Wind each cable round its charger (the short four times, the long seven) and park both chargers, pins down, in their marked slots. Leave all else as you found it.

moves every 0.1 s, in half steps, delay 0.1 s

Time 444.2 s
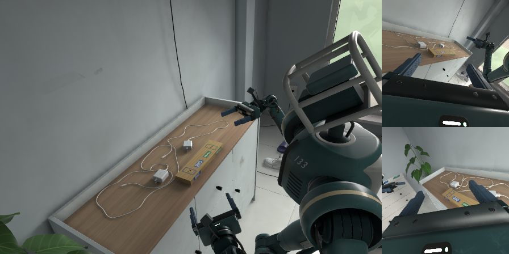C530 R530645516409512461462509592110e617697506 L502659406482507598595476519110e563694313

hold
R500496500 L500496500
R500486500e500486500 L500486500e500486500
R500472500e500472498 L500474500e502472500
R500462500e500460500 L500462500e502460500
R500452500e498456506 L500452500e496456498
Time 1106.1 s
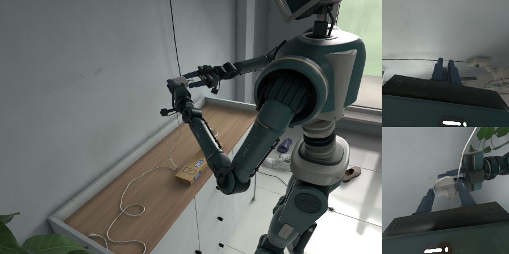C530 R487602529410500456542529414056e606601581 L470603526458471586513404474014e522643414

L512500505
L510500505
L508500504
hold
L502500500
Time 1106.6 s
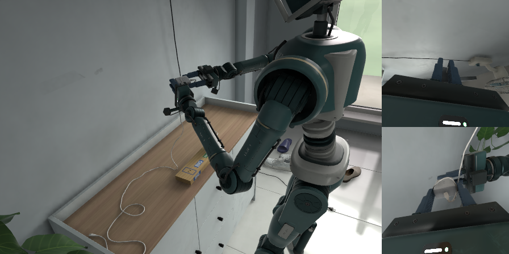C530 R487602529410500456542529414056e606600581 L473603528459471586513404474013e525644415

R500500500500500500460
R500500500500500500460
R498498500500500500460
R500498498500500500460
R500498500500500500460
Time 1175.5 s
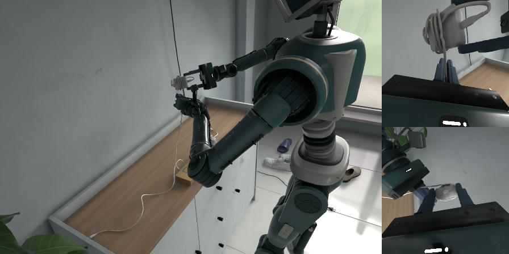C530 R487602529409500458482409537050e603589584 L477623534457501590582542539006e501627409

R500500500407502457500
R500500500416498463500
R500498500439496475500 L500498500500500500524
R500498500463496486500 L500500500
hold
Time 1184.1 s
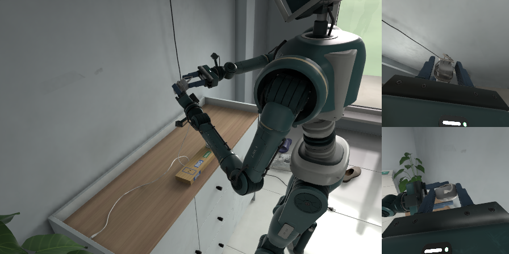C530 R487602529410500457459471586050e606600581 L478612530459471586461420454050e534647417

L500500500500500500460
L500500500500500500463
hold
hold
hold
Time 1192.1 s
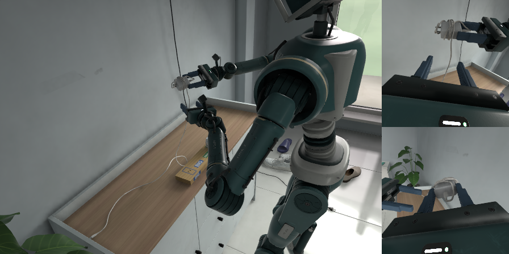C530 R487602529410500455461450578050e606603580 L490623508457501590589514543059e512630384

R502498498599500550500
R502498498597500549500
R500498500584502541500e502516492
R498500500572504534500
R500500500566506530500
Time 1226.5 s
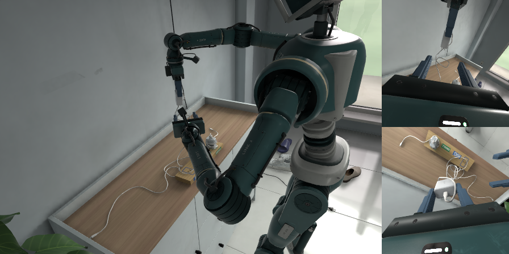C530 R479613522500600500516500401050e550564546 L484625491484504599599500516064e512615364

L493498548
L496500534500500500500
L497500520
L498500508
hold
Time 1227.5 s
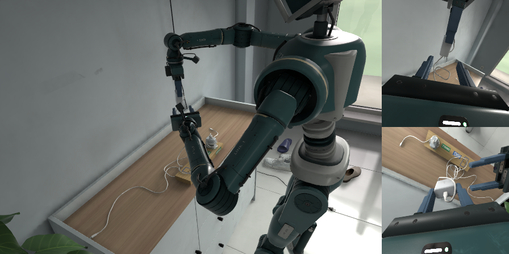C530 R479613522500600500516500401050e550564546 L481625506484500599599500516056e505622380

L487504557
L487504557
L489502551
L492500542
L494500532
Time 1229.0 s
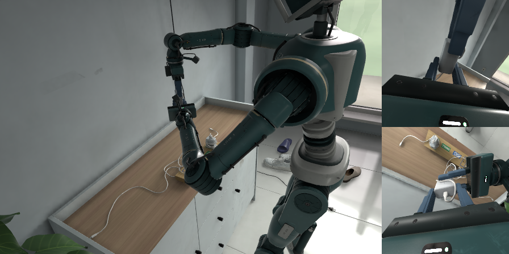C530 R479613522500600500516500401050e550564546 L478626525484500599599501516030e499624397

hold
hold
hold
hold
R500500500500498500500
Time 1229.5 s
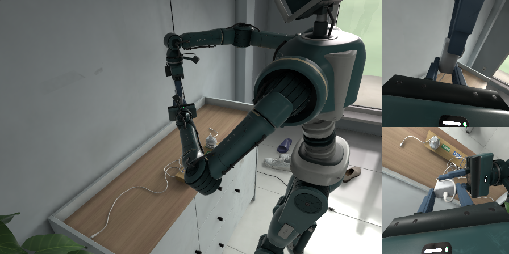C530 R479613522500600500516500401050e550564545 L478626526484501599599501516029e499623397

hold
hold
hold
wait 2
R502500500500498500536 L498498498
R502500500500506500500 L496498496
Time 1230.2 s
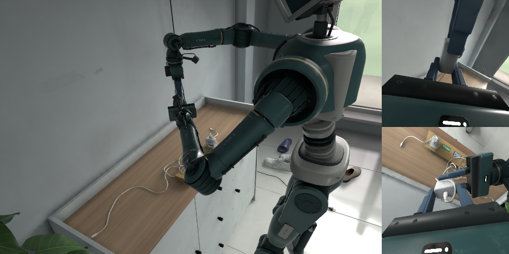C530 R479613522500600500516500401051e550564545 L478626526483501599599501517028e499623397

R500498500500546502500
R500498500500588502500
R500500500500608502500
R500500500500610500500
R500500500500610500500
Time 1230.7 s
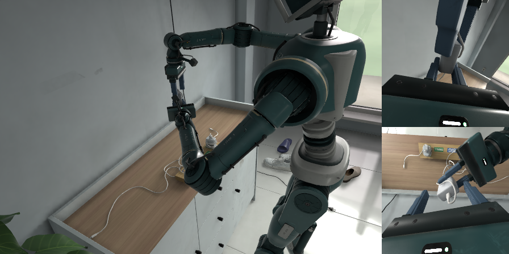C530 R479612522500600500463500407086e550563545 L477626525484500599599500516028e499623397

R500500500500610502500
R500500500500612502500 L500498500500496500500
R500500500500612500500 L500498500500492500500
R500500500500610500500 L500500500500490500500
R500500500502612502500 L498500500500488500500
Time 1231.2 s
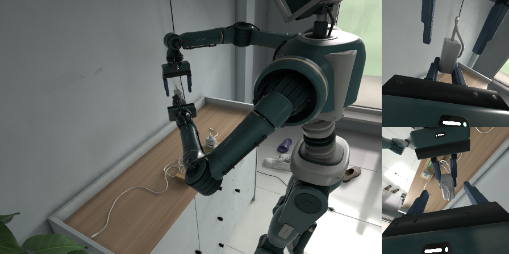C530 R479613522500600500400500496086e550563545 L477626525480501598598500520028e500625397

R500500500502612502500 L498500498500486500500
R500500500500612502500 L500500498500486500500
R500500500500610500500 L498498500500486500500
R500500500500612500500 L498500500500486500500
R500500500500614502500 L498500500502486500500
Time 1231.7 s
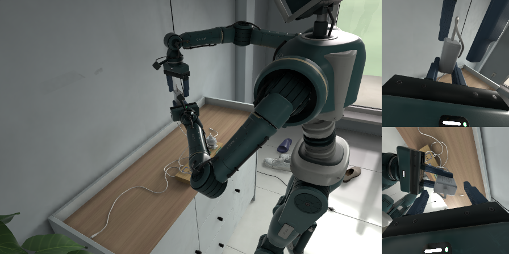C530 R479612522500600500437500578086e550562545 L477626525469501595595500531028e503628398

R502500500500610502500e502486502 L498500500502486500500
R502500500500612500500 L498500498500486500500
R500500500502612500500 L500500498500486500500
R500500500502612500500 L498500498500486500500
R500500500500610502500 L498500500500486498500e521520515
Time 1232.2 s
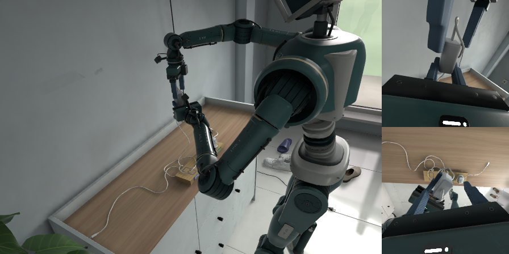C530 R479613522500600500537500593086e550559545 L477626525457500590590500543028e508633400

R500500500500610502500 L498500500500486500500
R500500500502612500500 L500500500500488500500
R500498500502612500500 L500500498500490500500
R500500500500612500478 L498498498500492500500
R500500500500612502500 L500500500500494500500
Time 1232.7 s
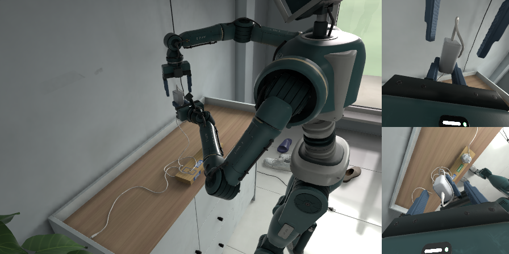C530 R479612522500600500599500515086e550558544 L476626525447500585585500553028e513638404

R500500500500612502500
R502500500500610500500 L500500500
R500500500500604500500
R500500500500566500500
R500500500500524500500
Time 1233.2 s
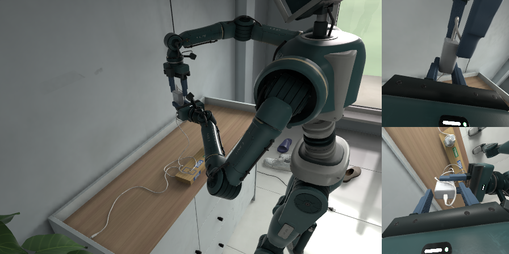C530 R479612522500600500559500419064e551556544 L476626525445500583583500555028e514638405

R500500500500504500500
hold
hold
hold
hold
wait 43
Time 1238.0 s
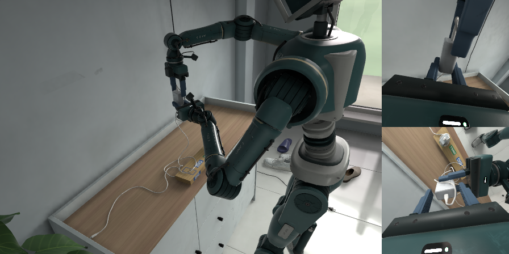C530 R479612522500600500556500417064e551556544 L476626525445500583583500555028e514638405

L504498502
L508498506
L510498507
L506498506
L504498502
hold
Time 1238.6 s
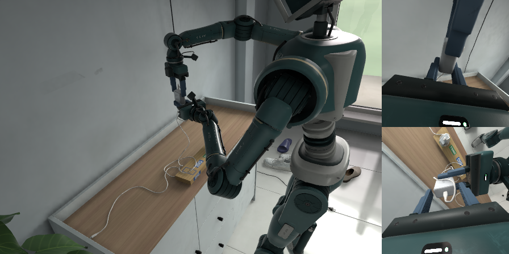C530 R479612522500600500556500417064e551556544 L478626526445500583583500555028e515639406

hold
hold
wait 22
R500500500500500500460
R500500500500500500460
R500500500500500500460
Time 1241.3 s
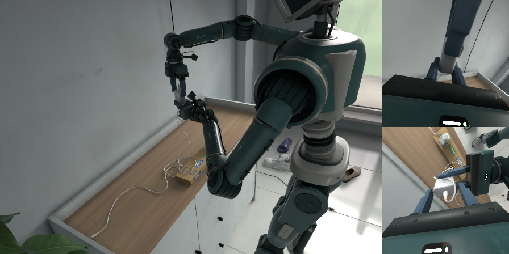C530 R479612522500600500556500417058e551556544 L478626526445500583583500555028e515639406

R500500500500500500460
R500500500500500500490
R500500500500500500490
R500500500500500500490
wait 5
L500500500500500500524
hold
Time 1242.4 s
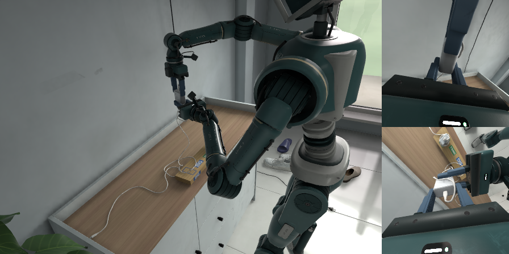C530 R479612521500600500556500417050e550556543 L478626526445501583583501555032e515639406

hold
hold
L500500500
hold
L504500494500500500512
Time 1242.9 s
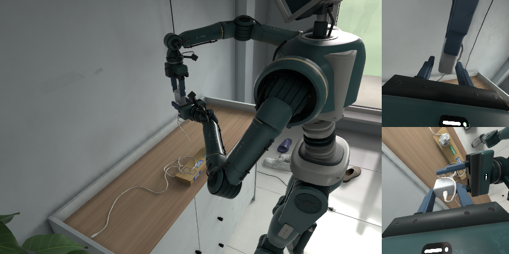C530 R479613522500600500556500417050e550556543 L478626526445501583583500555052e515639406

L513500479
L524500465
L531498450500502500500
R500498500500480500500 L529500444500508500500
R500498500500436500500 L517500447500520502500
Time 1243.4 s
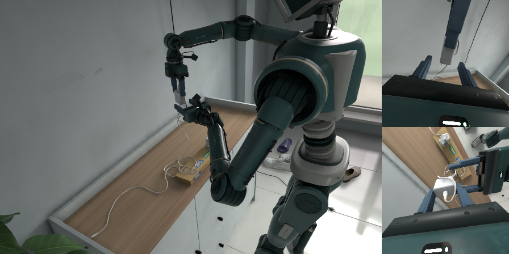C530 R479613522500600500557500418050e550556543 L484626517446501584584500554064e517639399

R500500500500402500500 L503500456500530502500
R500500500500388500500 L492500464500536500500
R500500500500386498500 L486500471500536500500
R500500500500388498500 L486500473500532500500
R500500500498390500500 L491500476500526500500
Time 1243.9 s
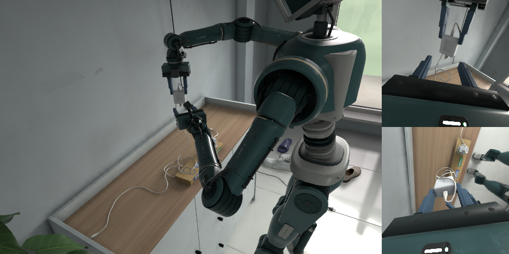C530 R479613522500600500600500496050e550558544 L483626506471501596596500529064e510627380

R500498500498388500500 L493498482500520500500
R500498500500388500500 L495500490500512500500
R500500500500388500500
R500500500500388498500
R500500500500390500500
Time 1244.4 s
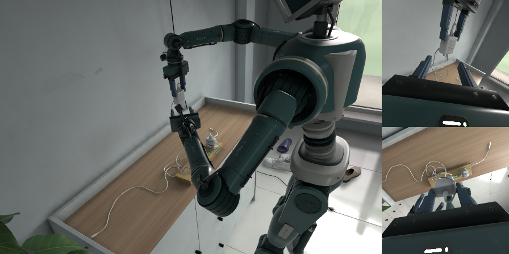C530 R479613522500600500553500585050e550560545 L481626503483501599599500517064e508621375

R500500500498390500500 L500500500
R500498500498390498500
R500498500500388500500
R500500500500388500500
R500500500500388500500
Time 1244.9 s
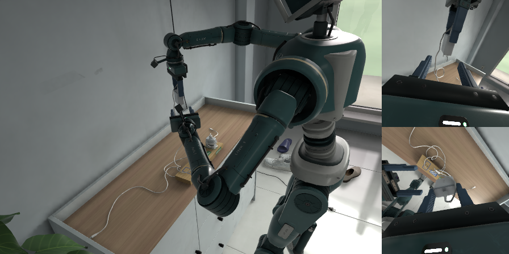C530 R479613522500600500454500589050e550561545 L481626503483501599599500517064e508621375

R500498500500388498500
R500498500500388498500
R500500498498386498500
R500500500498388500500
R500498500500390500500
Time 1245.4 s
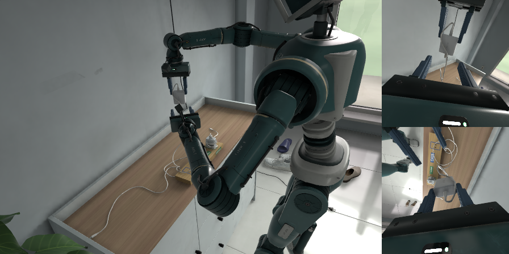C530 R479613522500600500400500493050e550563545 L481626503483501599599500517064e508621375

R500498500500388500500
R502500498500388498500
R502500500500388498500
R500500500500388498500
R498500500500388500500
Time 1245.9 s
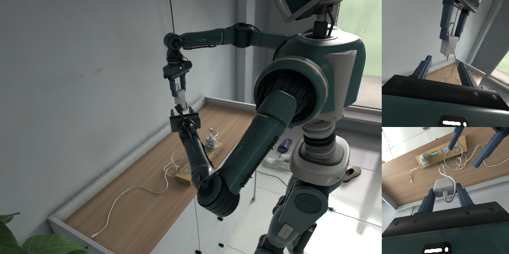C530 R479613522500600500447500415050e550564545 L481626503483501599599500517064e508621375

R500500500498390500500
R500498500498410498500
R500498500500452498500
hold
hold
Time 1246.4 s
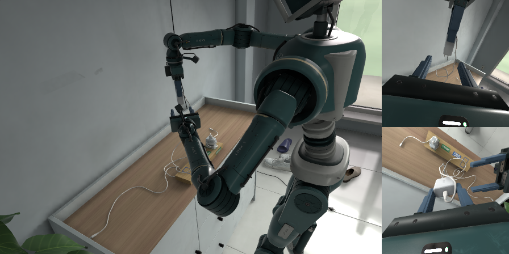C530 R479613522500600500517500401050e550565545 L481626503483501599599500517064e508621375

hold
hold
hold
hold
hold
hold
